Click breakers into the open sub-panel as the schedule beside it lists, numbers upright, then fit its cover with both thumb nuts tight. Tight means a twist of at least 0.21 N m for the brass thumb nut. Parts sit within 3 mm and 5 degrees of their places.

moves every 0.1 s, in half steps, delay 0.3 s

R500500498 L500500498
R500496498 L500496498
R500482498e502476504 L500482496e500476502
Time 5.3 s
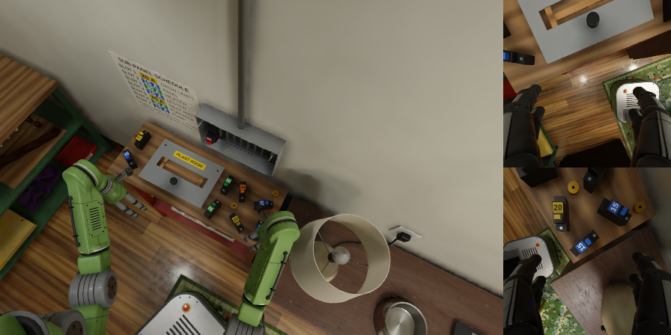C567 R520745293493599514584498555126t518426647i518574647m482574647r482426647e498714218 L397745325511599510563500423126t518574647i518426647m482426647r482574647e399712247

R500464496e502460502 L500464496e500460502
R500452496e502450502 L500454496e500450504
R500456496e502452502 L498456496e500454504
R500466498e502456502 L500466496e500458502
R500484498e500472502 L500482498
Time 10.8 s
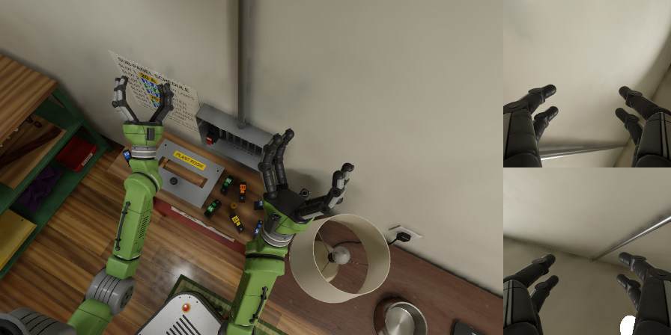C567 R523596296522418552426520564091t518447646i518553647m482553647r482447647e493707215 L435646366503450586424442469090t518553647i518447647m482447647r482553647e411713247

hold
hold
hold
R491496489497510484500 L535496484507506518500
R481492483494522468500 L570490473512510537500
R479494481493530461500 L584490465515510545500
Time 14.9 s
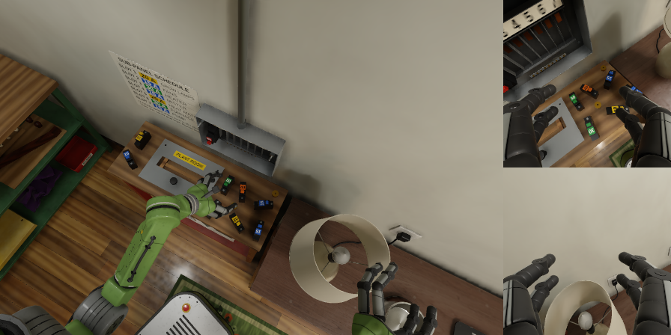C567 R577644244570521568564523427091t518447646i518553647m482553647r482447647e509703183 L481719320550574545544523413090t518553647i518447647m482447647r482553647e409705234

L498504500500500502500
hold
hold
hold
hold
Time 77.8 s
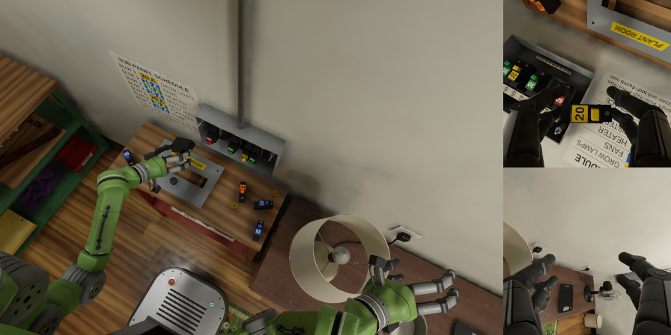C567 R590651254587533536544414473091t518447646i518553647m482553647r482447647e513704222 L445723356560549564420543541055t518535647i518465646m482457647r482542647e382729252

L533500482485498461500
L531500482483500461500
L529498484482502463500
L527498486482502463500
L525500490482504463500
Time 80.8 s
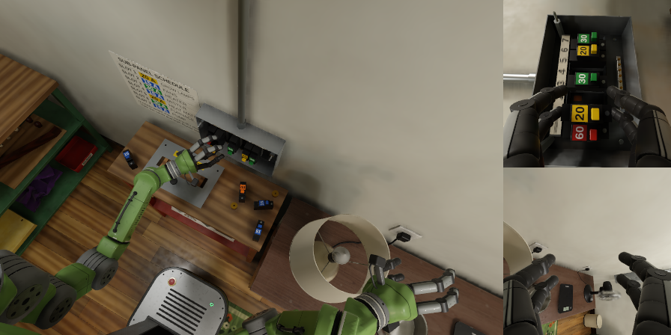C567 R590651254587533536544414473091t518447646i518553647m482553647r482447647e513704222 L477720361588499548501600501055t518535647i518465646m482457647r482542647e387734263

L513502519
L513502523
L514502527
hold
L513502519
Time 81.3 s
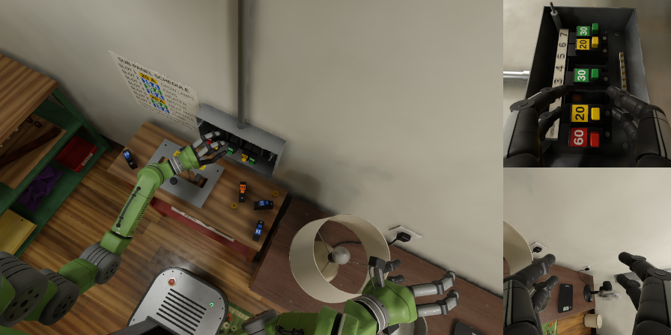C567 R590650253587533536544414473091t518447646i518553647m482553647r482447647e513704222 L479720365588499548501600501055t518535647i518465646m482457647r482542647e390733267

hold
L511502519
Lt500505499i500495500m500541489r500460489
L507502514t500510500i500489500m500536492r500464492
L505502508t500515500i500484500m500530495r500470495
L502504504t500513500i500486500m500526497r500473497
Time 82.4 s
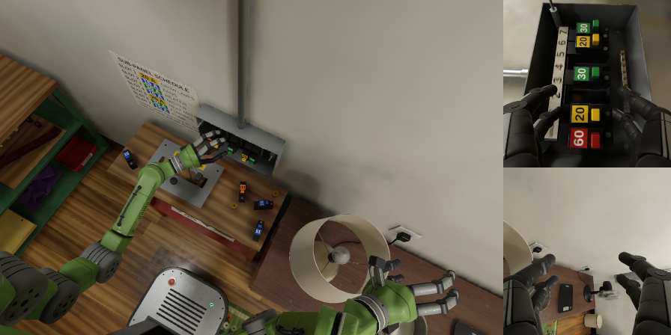C567 R590650254587533536544414473091t518447646i518553647m482553647r482447647e513704222 L480720366587499549501600501088t518552647i518448647m482457647r482543646e390733267

Lm500515499r500484499
L498502498m500513500r500486500
L493502489m500511500r500488500
L487502477m500509500r500490500
L479502457m500508500r500492500
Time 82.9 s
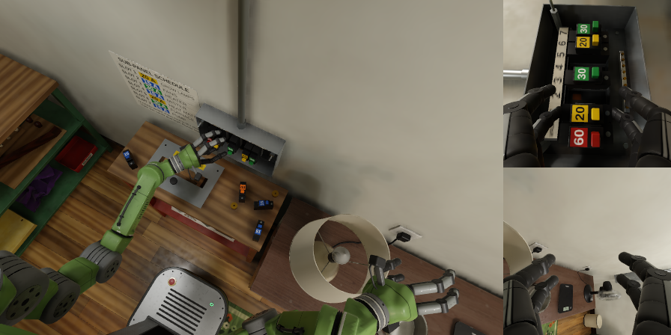C567 R590650254587533536544414473091t518447646i518553647m482553647r482447647e513704222 L479720366588499548501600501090t518553646i518447647m482457647r482543647e390733267

L468502440m500506500r500494500
L464500434m500497500r500504500
L466500440m500487499r500513499
L480502463m500486499r500514499
Lr500511499
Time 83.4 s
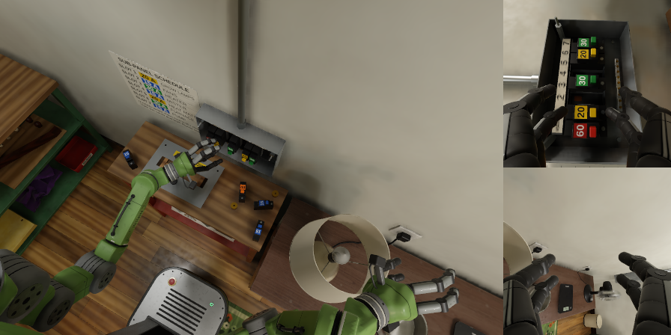C567 R590650254587533536544414473091t518447646i518553647m482553647r482447647e513704222 L475720356588499548501600501090t518553646i518447646m482462648r482537648e386734260

Lm500494499
L498502502
L494502498498500500500
L484502493484500501500
L477502490470500502500
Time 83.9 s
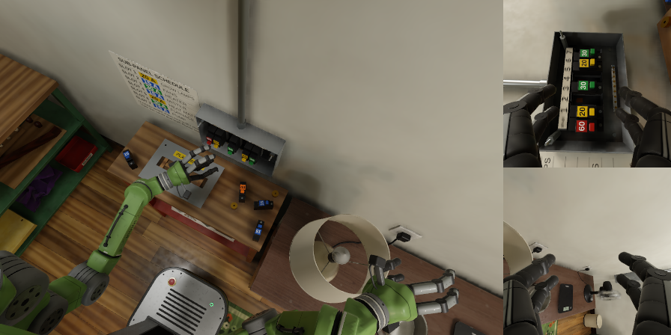C567 R590651254587533536544414473091t518447646i518553647m482553647r482447647e513704222 L472720350588499548501600501090t518553646i518447646m482447647r482553647e382735252

L464504494464498502500
L456506499462496502500
L448508505460496501500
L441510508460494503500
L435514512462492504500
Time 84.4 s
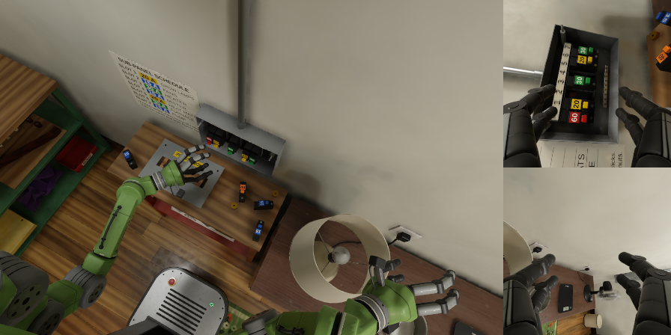C567 R590650254587533536544414473091t518447646i518553647m482553647r482447647e513704222 L466721349587510548500598479090t518553646i518447646m482446646r482553647e381733250

L429516515462492504500
L423518517462490502500
L418520521462490502500
L416522525464488504500
L414522526464486506500
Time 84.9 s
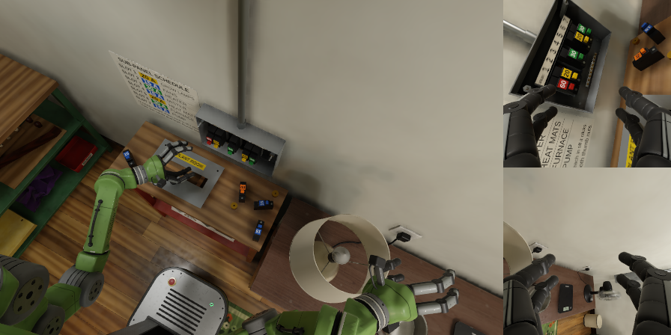C567 R590650254587533536544414473091t518447646i518553647m482553647r482447647e513704222 L449725352584529546500584446090t518553646i518447646m482446646r482553647e381729250

L414524526464486506500
L412526528464484504500
L412528528464484504500
L414528530466482506500
L418528531465480508500
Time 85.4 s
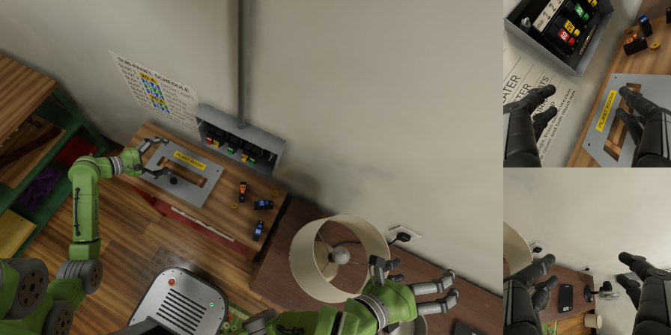C567 R590650254587533536544414473091t518447646i518553647m482553647r482447647e513704222 L427731358578546543506562422090t518553646i518447646m482446646r482553647e381726257

L420530529465480508500
L424530527468480506500
L430530525468478506500
L436532524469476508500
L442532524469476510500
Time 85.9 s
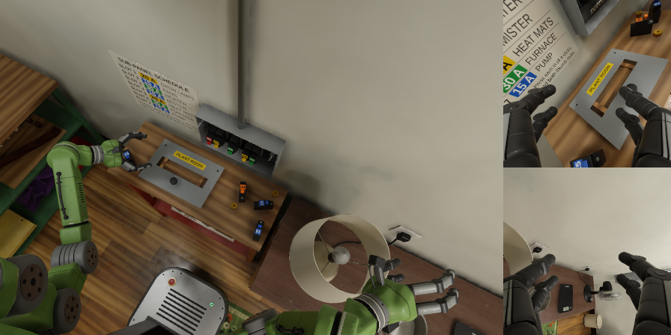C567 R590650254587533536544414473091t518447646i518553647m482553647r482447647e513704222 L405739366568563537519535408090t518553646i518447646m482446646r482553647e377721268

L449532521471474508500
L457532519471474508500
L467538516475476508500
L477540515479478509500
L488528507488486505500
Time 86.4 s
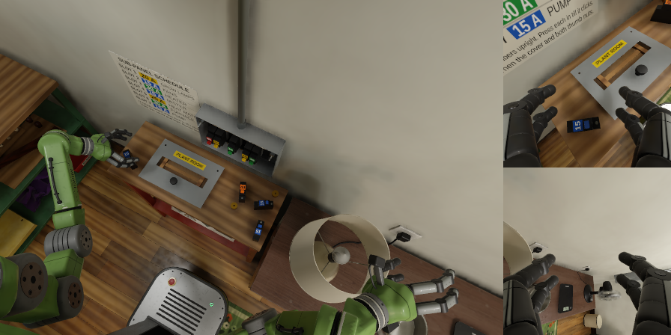C567 R590650254587533536544414473091t518447646i518553647m482553647r482447647e513704222 L389747372557576531538510408090t518553646i518447646m482446646r482553647e373717279

L496510502
L500502498500500502500
hold
L498504498
L496526498
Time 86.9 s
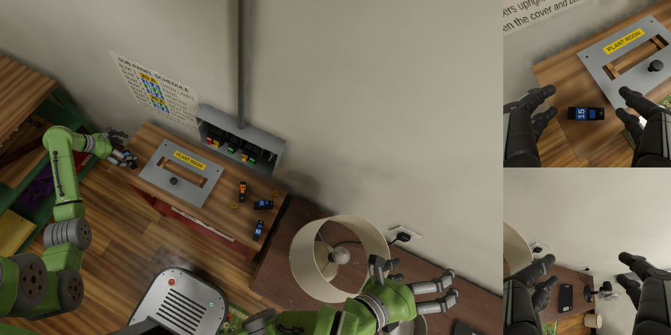C567 R590650254587533536544414473091t518447646i518553647m482553647r482447647e513704222 L385754375550582528549500413090t518553646i518447646m482446646r482553647e372715284

L494550498500498500500
L494556498
L496548498
L498534498
L500522498
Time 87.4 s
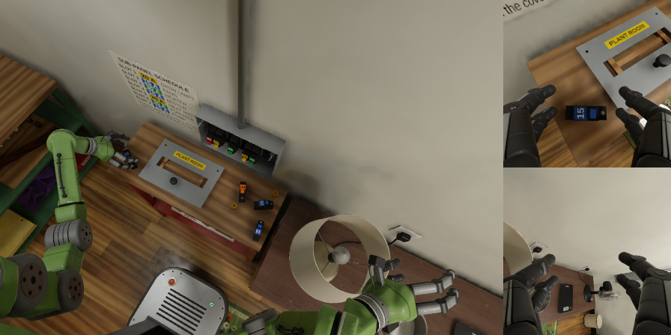C567 R590650254587533536544414473091t518447646i518553647m482553647r482447647e513704222 L385760375549583528549500413090t518553646i518447646m482446646r482553647e372717283

hold
hold
hold
L500504498t500492500i500506500m500506500r500495500
Lt500487500i500512500m500512500r500489500
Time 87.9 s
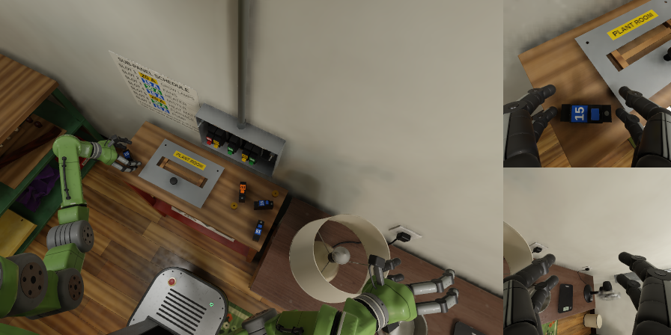C567 R590650254587533536544414473091t518447646i518553647m482553647r482447647e513704222 L384767375549582528549500413090t518553646i518447646m482446646r482553647e372719282

Lt500488500i500512500m500513500r500488500
Li500512500m500513500r500488500
Li500505500m500499500r500501500
Lt500498500i500505500r500501500
Lt500496500
L498502500i500506500m500508500r500493500
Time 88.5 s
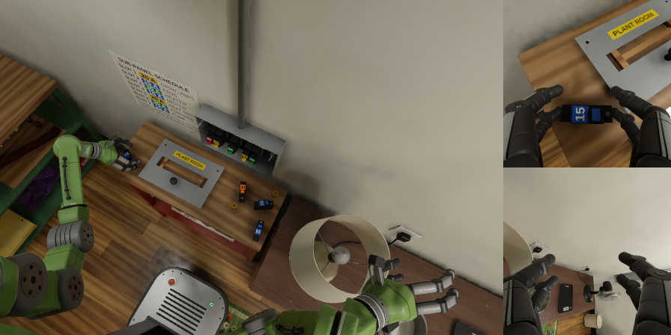C567 R590650254587533536544414473091t518447646i518553647m482553647r482447647e513704222 L385767375549583528549500413065t518540646i518459646m482456646r482544647e372719282

Lt500487498i500521496m500524497r500477497
Lt500476493i500536488m500540490r500460490
L500498498t500476493i500534487m500543488r500457488
L500488498t500511502i500483504m500508500r500490500
L498474498i500470509m500509500r500489500
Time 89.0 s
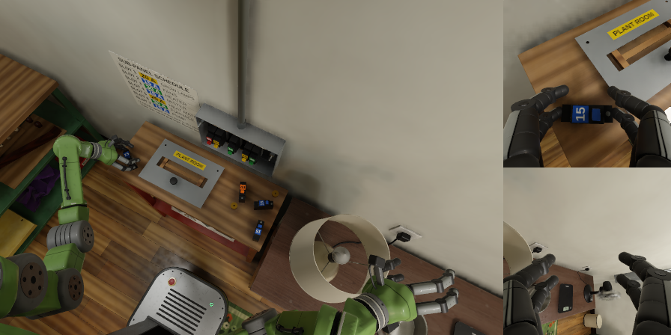C567 R590650254587533536544414473091t518447646i518553647m482553647r482447647e513704222 L384767375549583528549500413048t518534646i518469646m482457646r482544647e372719282

L498452498m500511500r500487500
L500434498t500506501m500513499r500485499
L500426500m500515499r500484498
L500430498m500517499r500483498
L498456498m500518499r500481498
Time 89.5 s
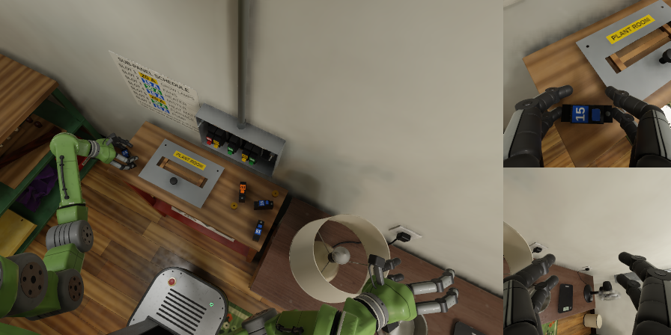C567 R590650254587533536544414473091t518447646i518553647m482553647r482447647e513704222 L384762375549582528549500413050t518534646i518469646m482456647r482544647e372717282

L500484498m500520498r500480498
Lm500521497r500479497
Lm500523497r500477497
Lm500524496r500476496
L500494496504506498500m500526496r500475496
